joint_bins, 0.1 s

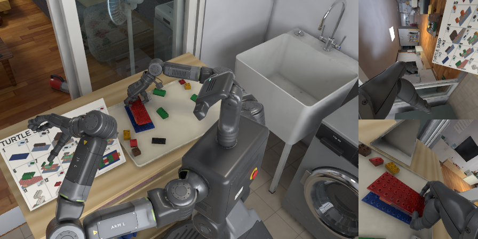R joints 75 41 -70 74 94 -61 -34, 588 -194 57, 1 0 -100, 51 86 1, 31, tips 16 16 108, 16 78 109, 7 45 62, -10 43 56, -22 42 51. L joints 98 63 -45 126 52 -110 1, 424 371 412, 37 69 -63, -92 36 -15, 96, tips 15 12 123, 21 -106 124, 4 -106 125, -13 -107 122, -28 -104 102. Torso joints 275. Base. Camera -268 670 1201, 40 -57 -72, -80 -60 4

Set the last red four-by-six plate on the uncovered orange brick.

127 128 128 128 128 128 127 42 128 128 128 128 128 128 128 128 128 128 128 128 128 128 128 128 128 128 128 128 128 128 255 128 128 128 128 128 128 128 128 128 128 128 128 128 128 128 128 128 128 128
